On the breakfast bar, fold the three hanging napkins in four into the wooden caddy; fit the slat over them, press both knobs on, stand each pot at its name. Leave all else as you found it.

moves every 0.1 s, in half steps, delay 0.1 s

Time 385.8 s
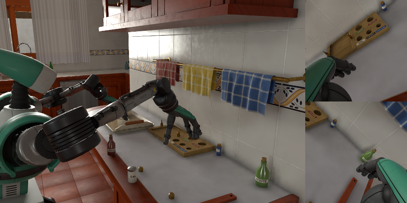C514 R524586462500600501583500556096t515488623i521606624m504606625r487607622l472604602e458550378 L454599552500600501417500444096t515512623i521394624m504394625r487393622l472396602e370577589

hold
R500492500 L500494500
R497478499e496478500 L497478499e506506493
R497462499e491454499 L497462499e508502488
R497448499501500497500e489438500 L497448499501500497500e507490485
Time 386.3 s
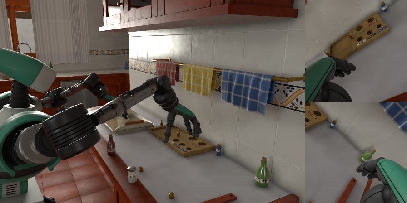C514 R524582462500600501583500556096t515488623i521606624m504606625r487607622l472604602e458549378 L454595552500600500417500444096t515512623i521394624m504394625r487393622l472396602e371577589

R497444497e490436502 L497444499e509484484
R497446499e491438503 L497448499500500500500e507478485
R500454500e493442505 L500454500e503476486
R503460501e495448504 L503460501e501476487
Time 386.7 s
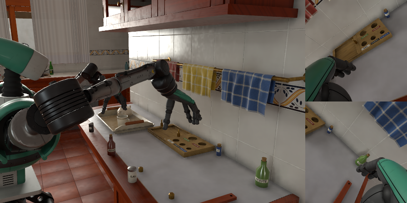C514 R523571462501600501583499556096t515488623i521606624m504606625r487607622l472604602e455535378 L454584552500600501417501444096t515512623i521394624m504394625r487393622l472396602e373574586

R503458501e497448503 L503458501e503476486
R500458500e498448505 L501458502e505478485
R500464500500500500500e497450503 L501464502e505484485
R501478502e501458502 L501480502e501492485
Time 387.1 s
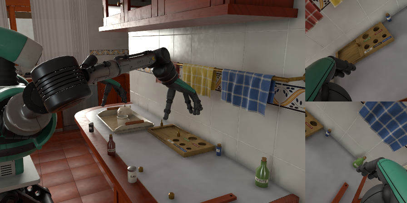C514 R523562462501600501583499556096t515488623i521606624m504606625r487607622l472604602e455524379 L454575552500600501417501444096t515512623i521394624m504394625r487393622l472396602e373569583

R503492501 L500494500499500503500e504506488
hold
R500506500499500503500
hold
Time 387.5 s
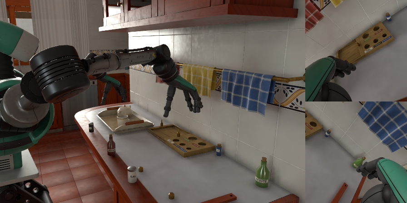C514 R524561462500600501583499556096t515488623i521606624m504606625r487607622l472604602e455519379 L454574552499600500417499444096t515512623i521394624m504394625r487393622l472396602e374569580

R500496500500500500500
B501501500
B504506499
B509514496
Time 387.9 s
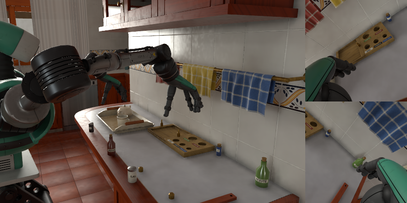C514 R524561463500600501583500556096t515488623i521606624m504606625r487607622l472604602e455519379 L454574552499600501417500444096t515512623i521394624m504394625r487393622l472396602e374569581

B515524494
B520533492
B525540490
L499500509499500498500 B530547488
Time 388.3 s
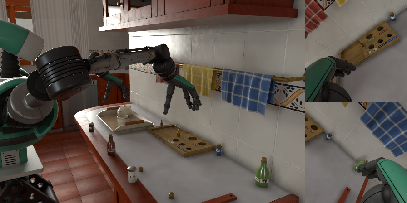C514 R523561472500600501584500554096t515488623i521606624m504606625r487607622l472604602e453519389 L456574563499600501416500446096t515512623i521394624m504394625r487393622l472396602e376569591

B533552487
B535556486
B537558486
L499500503 B538559486
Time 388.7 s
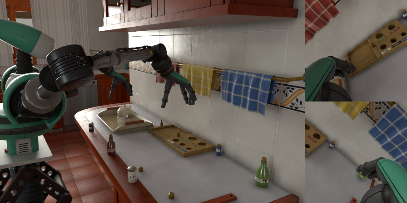C514 R523561493500600501586500551096t515488623i521606624m504606625r487607622l472604602e450519411 L459573586500600501414501449096t515512623i521394624m504394625r487393622l472396602e380569616

B537558486
B536556486
B533552487
B529547489
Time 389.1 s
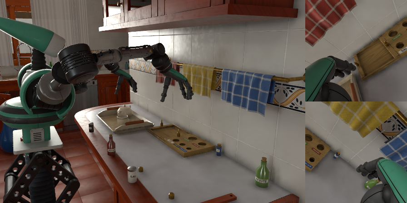C514 R524561516500600500588500547096t515488623i521606624m504606625r487607622l472604602e447519436 L463574612500600500412500453096t515512623i521394624m504394625r487393622l472396602e385569644

B525540490
B521532492
B515524494
B509515497
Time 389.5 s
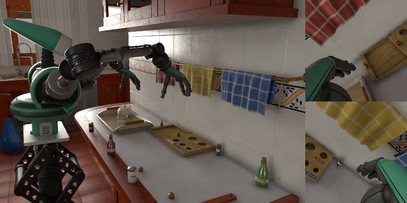C514 R525561531500600500589500545096t515488623i521606624m504606625r487607622l472604602e446519454 L467574628500600500411500455096t515512623i521394624m504394625r487393622l472396602e390569664

hold
hold
hold
hold
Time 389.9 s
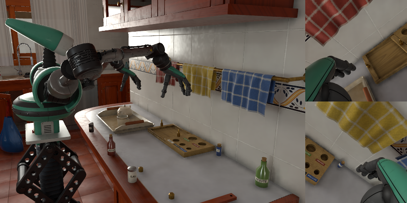C514 R525561532500600500590500545096t515488623i521606624m504606625r487607622l472604602e446519458 L467574630500600501410500456096t515512623i521394624m504394625r487393622l472396602e391569668

hold
hold
hold
hold
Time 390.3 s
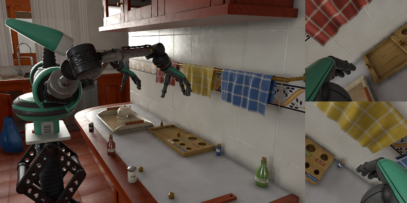C514 R525561533500600500589500545096t515488623i521606624m504606625r487607622l472604602e446519458 L467574630500600501410500456096t515512623i521394624m504394625r487393622l472396602e391569668

hold
hold
hold
R500500500
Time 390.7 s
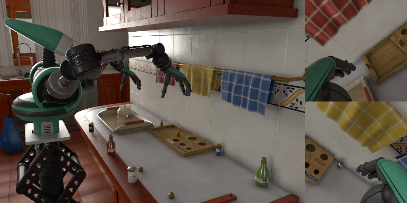C514 R525561532500600501590500545096t515488623i521606624m504606625r487607622l472604602e446519458 L467573630500600501410500456096t515512623i521394624m504394625r487393622l472396602e391569668

R503500490505504502500
R507502474515508505500e492522479
R513508459524512508500e486536469
R516514451533514509500e483550461
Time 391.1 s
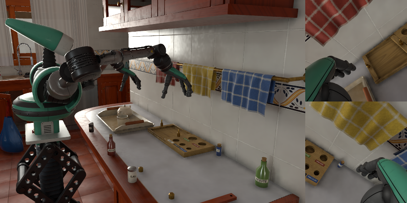C514 R526561529498600507591499541096t515488623i521606624m504606625r487607622l472604602e445521456 L467574630500600501410500456096t515512623i521394624m504394625r487393622l472396602e391569668

R517524453541514513500e487572458
R516532462549514516500e490586461
R514544480554512518500e493598469
R512548504557510521500e502606482
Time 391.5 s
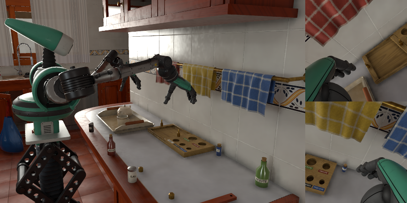C514 R529566521491592539595497531096t515488623i521606624m504606625r487607622l472604602e442535448 L467573630500600501410500456096t515512623i521394624m504394625r487393622l472396602e391569668

R510550533559504521500e512612498 Le500500500
R507548559559500521500e520610514
R503540588557494521500e528606530
R497528608553490521500e536594544
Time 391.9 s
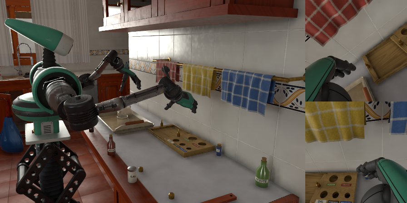C514 R530575531479565573596499528096t515488623i521606624m504606625r487607622l472604602e444558447 L467573630500600501410500456096t515512623i521394624m504394625r487393622l472396602e391569668

R489516619545486517500e539576552
R484504617537486514500e535562555
R480496608532486512500e532548552
R480492589525488510500e528534545
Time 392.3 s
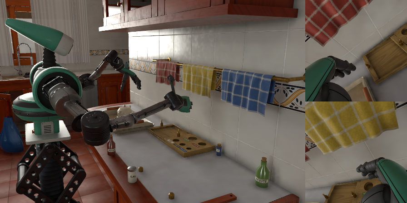C514 R527577556464537586592500538096t515488623i521606624m504606625r487607622l472604602e452575458 L467573630500600501410500455096t515512623i521394624m504394625r487393622l472396602e391569668

R484492566515492507500e519520534
R490494536508496504500e510510520
R496498512e503504507
Re500502500
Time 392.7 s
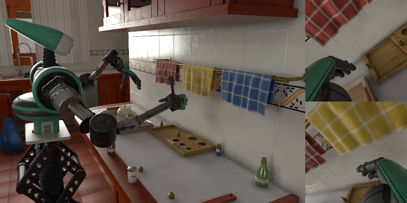C514 R524575568457526587590500544096t515488623i521606624m504606625r487607622l472604602e456580465 L467573630500600501410500456096t515512623i521394624m504394625r487393622l472396602e391569668

hold
hold
R499500503t500501500i500499500 L500500504495500498500t500499500i500501500r500501500
R498502505t500502501i500498501m500497500r500497500l500498501 L498502511490500495500t500498501i500502501m500503500r500503500l500502501e475500514
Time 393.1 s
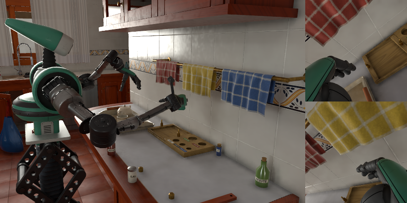C514 R524575568458526587590500544096t515488623i521606624m504606625r487607622l472604602e456580465 L467574630500600500410500456096t515512623i521394624m504394625r487393622l472396602e391569668

R495504510503500501500t500506502i500497501m500498500 L496506523479500491500t500494502i500503501m500502500e455508521
R494504513t500503501i500497501m500498500 L495508532471500485500t500497501i500503501m500502500r500502500
R494506517503500501500m500497500r500498500l500499501 L496510536468500484500m500503500r500502500l500501501
R494506519503500501500t500502500i500497500r500498500l500501500 L498508535468500484500t500498500i500503500r500503500l500499500
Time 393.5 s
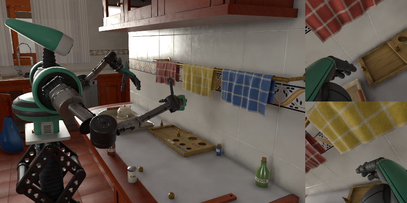C514 R524576570458525587590500544095t515492624i521602625m504604625r488604622l472602603e456581466 L467575634508598484410500456096t515508624i521398625m504396625r488396622l472398603e383572672

R496506518505500502500i500499500m500499500r500497500l500498501 L502508533468500484500t500497500i500502500m500501500r500503500l500503501
R498506518505500502500t500511502i500495501m500498500r500496500l500496502 L506508532468500484500t500489502i500505501m500502500r500504500l500504502
R499506520505500502500t500502500i500498500m500496500l500498501 L507506531468500484500t500498500i500502500m500504500l500502501
R499504522505500502500t500508501i500495501m500497500r500496500l500498501 L508506533468500484500t500492501i500504501m500503500r500504500l500501501
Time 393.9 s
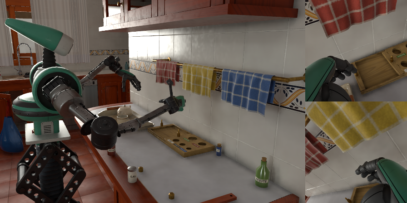C514 R523577574457521588590500544086t515498625i521598626m504601625r488600622l472598606e457583468 L468576640518591462410500456086t515501625i521402626m504399625r488401622l472403606e370577674

R500504523505500502500t500497499i500501499r500498500 L510508533468500484500t500503499i500499499m500502500r500502500
R498504524508500504500t500501499i500497499m500495500r500496500l500498501 L512508532468500484500t500499499i500503499m500505500r500504500l500502501
R500504523508500504500i500498499 L514508531469498486500i500502499
R501504525508500504500t500503500i500499500m500498500r500496500l500498501 L516506530469498486500t500497500i500501500m500502500r500504500l500503501e479518495
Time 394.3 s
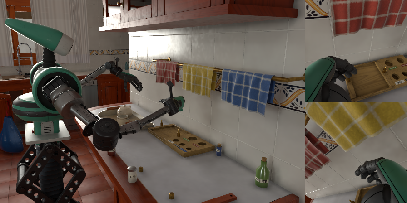C514 R523578579457516589590500544081t515499625i521595625m504596625r488596622l472596607e458586472 L471577646528577443410500456081t515500625i521405625m504404625r488405622l472404607e362582674

R503504525508500504500t500517500i500492501m500495500r500497500l500498501 L519506527468500484500t500483500i500508501m500505500r500503500e485520493
R502504527508500505500t500504500i500495500m500495500r500496500l500497501 L519506527470500483500t500497500i500505500m500505500r500504500l500503501
R502502529508500505500t500505500i500496500m500497500 L521506526471500485500t500494500i500505500m500503500
R504502528510502505500t500511499i500492500m500494500r500496500l500497501 L522506526469500486500t499504499i500499499m500502500l500503501
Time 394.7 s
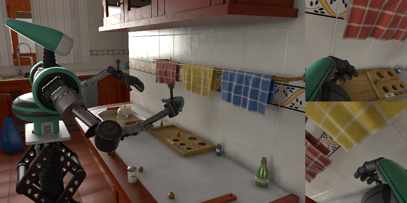C514 R523579585456510589590500544065t515509625i521589626m504591625r488591622l472592608e458590476 L475578651535560428410500456066t515491625i521411626m504409625r488409621l472407608e359586672

R506502528510502505500t500498500i500501500m500499500 L524506525469500486500t500500499i500501500r500503500
R504502528510500505500t500504500i500497500m500497500r500496500l500496501 L524506525471498485500t500493500i500504500m500503500r500504500l500504501
R504502528510500505500t500494500i500501500m500498500 L526506524471498485500t500499500i500504500m500504500r500504500
R505502530510500505500t500499500m500497500l500497500 L528506524471500485500t500493500i500504500m500503500r500504500l500504501
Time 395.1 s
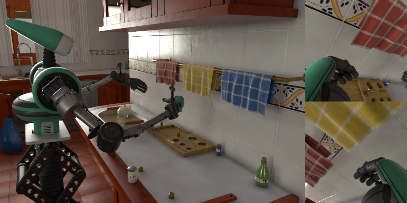C514 R524579591456502590590500544060t515512625i521586626m504588625r488587622l472589609e459593483 L480578656541539417410500456062t515489624i521414625m504412625r488413621l472411609e362592668

R505502530510500505500t500500499m500499500r500497500l500498500 L529506521471500485500t500501500r500502500l500502500
R506502532511500507500t500509499i500496500m500498500r500496500l500497500e502510533 L529504521471500485500t500499500i500504500m500505500r500504500l500504500
R506502532511500507500t500502500i500497500m500496500r500496500e502510533 L530506519472500487500t500496500m500502500l500502500
R506502532511500507500t500502500i500497499m500495500r500495500l500496500e501512538 L530504519472500487500t500488499i500506500m500503500r500505500l500504500
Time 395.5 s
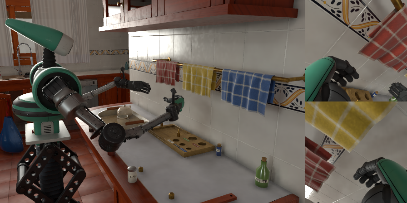C514 R526579597456493589590500544054t515515624i521584626m504585625r488583622l472585609e460597490 L487579660543516411410500457056t515488624i521418625m504416625r488417621l472416609e368598663

R506502534513502506500i500496499m500495500l500497500e498514541 L532506518472498487500t500498500i500503500m500504500
R509498535513502506500t500505500i500498500m500499500r500496500l500496500 L534502517473498484500t500496500i500504500m500503500r500506500l500506500
R514494537515500505500t501518497i500492499m500496499r500497500l500497500 L540502517471500485500t501485497i500510499m500507499l500504500
R517490541515500507500t500503500i500496500m500495500r500496500l500496500 L544502516469500486500t500497500i500505500m500504500r500504500l500503500
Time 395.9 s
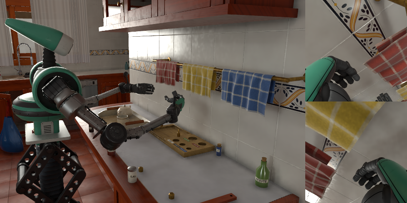C514 R527579604457483588590500544048t515517624i521580625m504581625r488579622l472580609e460599499 L494579664544494410410500456045t515481624i521423625m504420625r488422622l472421609e378601657

R521486545519502510500t500501500i500495500r500495500l500495500 L549498516469498486500i500504500m500505500r500504500l500504500
R521486545519502510500t499497502i500497501m500496501r500495500l500495500 L549498516471498485500t499505501m500504500r500504500l500504500
R518488536515500507500i500496500m500495500r500496500 L538496511477500489500i500501500m500505500
R510492522508500505500t500501500i500499500m500499500l500498500 L526498505485500493500t500498500i500501500m499500500
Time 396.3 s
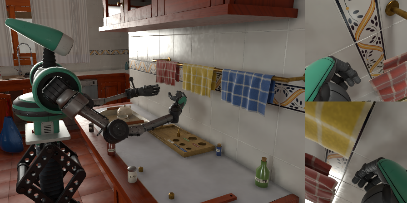C514 R532576613458469585590500544037t515522625i521574625m504575626r488573622l472575609e460599513 L504578668542470414410500456036t515477624i521428625m504426625r488427622l472425609e391599650

R503494509t501512497i500494499m500496499 Lt501491498i500505499m500501499l500501500
Rt500500499i500498500m500498500 Lt500499500i500501500m500501500
Rt500498500i500499500 Lt500495499i500503500m500503500
Lt499505501i500498501m500502501
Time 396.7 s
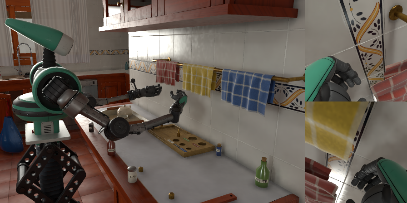C514 R533575615459466584590500544028t515527623i521570625m504571625r488572622l472574609e461598517 L506577668541466415410500456029t515473623i521431625m504428625r488428622l472426609e396596649

hold
R498496501 L501496497t500505501
R496490501 L500492496
R494480502 L501484491
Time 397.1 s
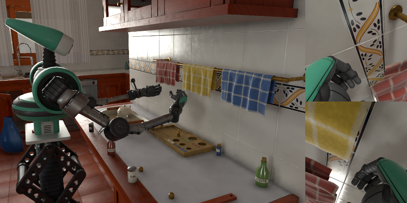C514 R533574615459466585590500544032t515523624i521571625m504571625r488572622l472574609e461598517 L506577668541466415410500456033t515477624i521430626m504429625r488428622l472426609e396597649

R491472505 L500478489
R492468507 L501474487
R494468507t500499500i500501500r500499500l500499500 L502472489t500499500r500501500l500501500
R496468506t500504500i500499500m500499500 L503470490
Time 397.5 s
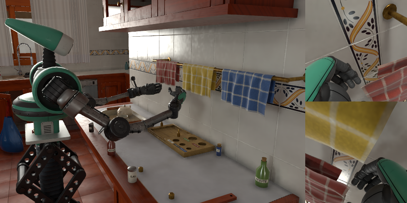C514 R531569616459466585590500544032t515523624i521571625m504571625r488572622l472574609e461597516 L506572665541466415410500456033t515477624i521430626m504429625r488428622l472427609e395598649

R496468506t500501500 L504470494
R498476505t500504500i500498500m500499500 L502476495
R500484504t500498500i500500501 L500484496
R499492503
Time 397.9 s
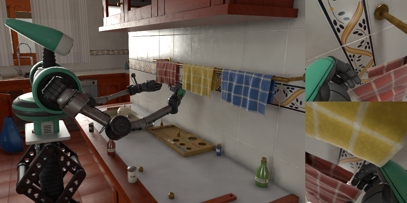C514 R531563618459466585590500544029t515526624i521570625m504570625r488571622l472573609e462596516 L507567664541466415410500456032t515476624i521430626m504429625r488429621l472427609e395597649

L500498500
Ri500500499 L500498500
L500498500
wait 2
Rm500499500r500499500l500499500 Lt500499500i500502500m500501500r500501500l500501500
Rt500504500i500497500m500495500r500495500l500495500 Lt500495500i500506500m500505500r500505500l500505500
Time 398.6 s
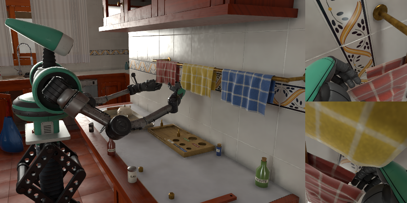C514 R531563618459466585590500544032t515523624i521570625m504570625r488571622l472573609e463595516 L507566664541466415410500456032t515476624i521430626m504429625r488429621l472427609e395597649

Lm500505500
Rt500504500i500497500m500495500r500495500l500495500 Lt500496500i500506500m500505500r500505500l500505500
Rt500504500i500497500m500495500r500495500l500495500 Lt500496500i500506500m500505500r500505500l500505500
Ri500497500m500495500r500495500l500495500 Lt500496500i500506500m500505500r500505500l500505500
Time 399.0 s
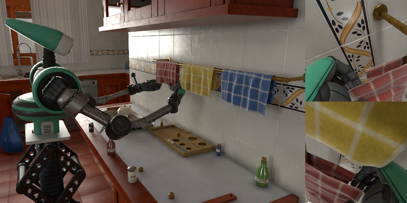C514 R531563618459466585590500544023t515527624i521567625m504564625r488565622l472567609e463595516 L507566664541466415410500456021t515472624i521436626m504435625r488435622l472433609e395597649

Rt500503500i500497500m500495500r500495500l501494500 Li500507500m500505500r500505500l500506500
Rt500503501i500497501m500495500r500495500l501494500 Lt500496500i500507500m500505500r500505500l500506500
Rt500504500i500497500m500495500r500495500l500494500 Lt500496500i500507500m500505500r500505500l501506500
Rt500504500i500495500m500495500r500495500l500495500 Lt500496500i500506499m500506500r500505500l501506500
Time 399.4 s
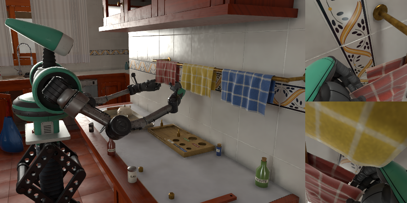C514 R531563618459466585590500544015t515531625i521563626m504558626r488559622l473560609e463595516 L507566664541466415410500456009t515467624i521445626m504441626r488441622l472440609e395597649

Rt500506500i500494500m500495500r500495500l500495500 Lt499496500m500506500r500505500l500506500
Rm500495500r500495500l500496500 Lt499496500m500506499r500505500
Rt500505500i500495500 Lt500495500i500504499m500506499r500505500l500506500
Rt500506500i500494500 Lt500495500m500505500r500505500
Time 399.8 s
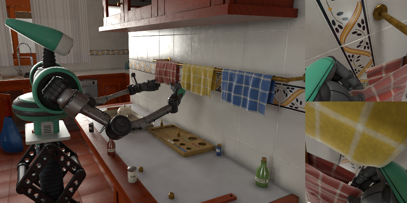C514 R531563618459466585590500544003t515537625i521557626m504552626r488553622l472554609e463595516 L507566664541466415410500456000t515463625i521449625m504448625r488447622l472447609e395597649

Rt500506500i500494500m500497500r500497500l500498500 Lt500494500m500504500r500505500
Rt500506500i500494500m500496500r500495500l500496500 Lt500492499
Rt500507499i500493498 Lt500492499
Rt500508498i500495498m500498498 Lt501485495i499507498m501505498
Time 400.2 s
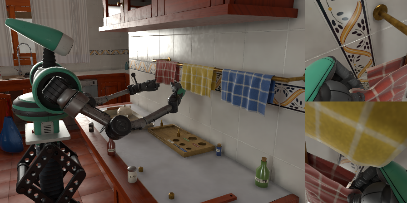C514 R531563618459466585590500544000t516539626i521553626m504550627r488548622l472551610e463595516 L507566664541466415410500456000t515461626i521450626m504451626r488452622l472451610e395597649

Rt501522491i499488495m500493496 Lt503471487i498515494m501509495
Rt504536482i498481491m501490494 Lt506459477i497522489m501513493
Rt505543476i497477489m501488494 Lt506459476i498523488m501513492
Li499522489
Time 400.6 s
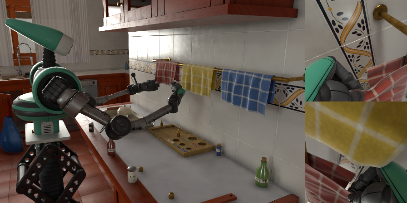C514 R531563618459466585590500544000t515542625i521551626m506547625r488547622l472549609e463595516 L507566664541466415410500456000t515459625i520450625m505451626r488453622l472451609e395597649

hold
Rt505538478
hold
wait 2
R497498497497502503500 L496498500498500505500
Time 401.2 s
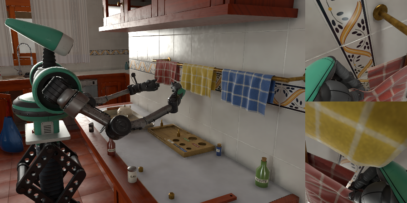C514 R531563618459466585590500544000t515545624i522552626m505547625r488547622l472549609e463595516 L507566664541466415410500456000t515458625i521450626m505451626r488453622l472451609e395597649

R492498495495502508500 L492496496498498511500
R484496491487504518500e514486439 L485492493495496521500
R476492488481504524500e524464414 L477488489493496528500e439508538
R470490483477504525500e532436403 L472486487493496533500e433496549
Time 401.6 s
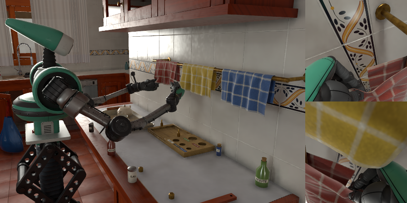C514 R529563617462468587590508543000t515545624i522552626m505547626r488547622l472549609e464595509 L506566664545468417411492455000t515458625i521450626m505451626r488453622l472451609e391599651

R469488486477504525500e536408408 L471484485494496534500
R471490485477506525500 L473484484494496534500
R473490484477506525500 L474484486494496534500
R475490484477504525500e516356451 L474482488495496532500
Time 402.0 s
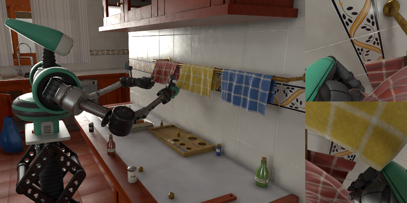C514 R523561615470476592588531536000t515545624i522552626m505547626r488547622l472549609e471577491 L501564661555476420418469453000t515458625i521450626m505451626r488453622l472451609e377596662

R475490486477504524500e504360471 L474484488495496532500
R475488486477504524500e496370484 L475482486495496532500t505462478e482470521
R477486483475504524500e489394487 L474480486495498534500e481456530
R475486484474504527500e485428488 L474478486496498536500
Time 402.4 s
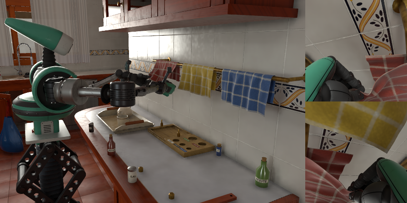C514 R518559612477486596582550527000t515545624i522552626m505547626r488547622l472549609e472547483 L495561658562486423429449452000t515457625i522450626m505451626r488453622l472451609e370588669

R472482487474504527500 L472474487498498535500
R471482490473502525500 L472478483496498536500
R472476489472500523500 L473472484496498536500
R477482489477500519500 L478478487499500530500
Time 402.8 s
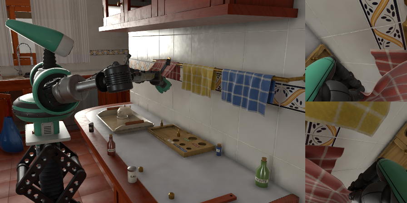C514 R513556609481500598572568514000t515545624i522552626m505547626r488547622l472549609e469536481 L490557656566500425445432452000t515457625i522449626m505451626r488453622l472451609e368579675

R483488494486500514500 L485484493501500519500
R491494499492500507500 L492492496500500511500
hold
L500500500
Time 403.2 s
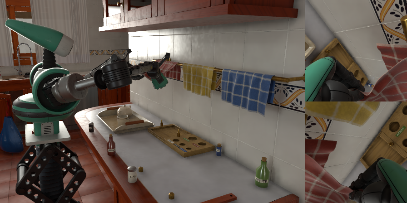C514 R509554607481510598564576505000t515546624i522552626m505548626r488547622l472549609e469533481 L486554654566510425457424452000t515457625i522449626m505451626r488453622l472451609e370574676

R500500500
hold
hold
hold
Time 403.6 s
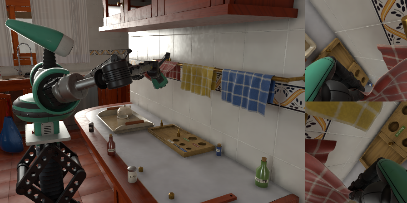C514 R509554607481510598564576505000t515546624i522552626m505548626r488547622l472549609e469533481 L486554654566510425457423452000t515457625i522449626m505451626r488453622l472451609e370574676

hold
hold
hold
hold
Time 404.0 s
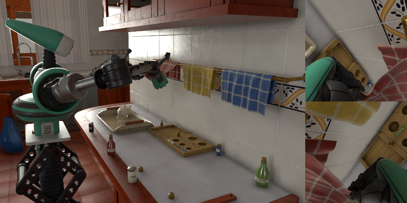C514 R509554607481510598564576505000t514546624i522552626m505549627r488547622l472549609e469533481 L486554654566510425457423452000t515457625i522449626m505451626r488453622l472451609e370574676

hold
hold
hold
hold
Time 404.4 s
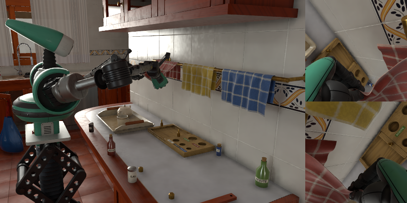C514 R509554607481510598564576505000t514546624i522552626m505549627r488547622l472549609e469533481 L486554654566510425457423452000t515457625i522449626m505451626r488453622l472451609e370574676

hold
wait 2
R495494498497500503500 L495494498500500504500
R490486495492500507500 L490486495500500511500
R481474490483500513500 L481476488499502522500
